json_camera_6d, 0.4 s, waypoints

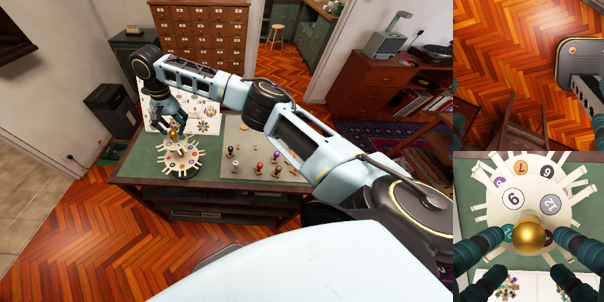R -193 -82 550, 0 62 79, -100 -1 1, 39, tips 19 -27 131, 19 28 131, -19 27 131, -19 -27 131. L -508 179 143, 0 61 79, 90 -34 27, 112, tips 19 66 131, 19 -66 131, -19 -66 131, -19 66 131. Base. Head -26 52. Camera 622, 0 -61 -79
{"right": {"position": [-0.193, -0.082, 0.550], "rotation": [-0.018, 0.788, -0.616, -1.000, -0.014, 0.012], "gripper": 0.039, "thumb": [0.019, -0.027, 0.131], "index": [0.019, 0.028, 0.131], "middle": [-0.019, 0.027, 0.131], "ring": [-0.019, -0.027, 0.131]}, "left": {"position": [-0.508, 0.179, 0.143], "rotation": [-0.434, -0.713, 0.551, 0.901, -0.342, 0.267], "gripper": 0.112, "thumb": [0.019, 0.066, 0.131], "index": [0.019, -0.066, 0.131], "middle": [-0.019, -0.066, 0.131], "ring": [-0.019, 0.066, 0.131]}, "base": [0.000, 0.000, 0.000], "head": [-0.451, 0.916]}

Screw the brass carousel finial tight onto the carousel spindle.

{"right": {"position": [-0.209, -0.075, 0.545], "rotation": [0.865, 0.397, -0.308, -0.502, 0.686, -0.527], "gripper": 0.039, "thumb": [0.019, -0.027, 0.131], "index": [0.019, 0.028, 0.131], "middle": [-0.019, 0.027, 0.131], "ring": [-0.019, -0.026, 0.131]}, "left": {"position": [-0.508, 0.179, 0.143], "rotation": [-0.434, -0.713, 0.551, 0.901, -0.342, 0.267], "gripper": 0.112, "thumb": [0.019, 0.066, 0.131], "index": [0.019, -0.066, 0.131], "middle": [-0.019, -0.066, 0.131], "ring": [-0.019, 0.066, 0.131]}, "base": [0.000, 0.000, 0.000], "head": [-0.450, 0.915]}
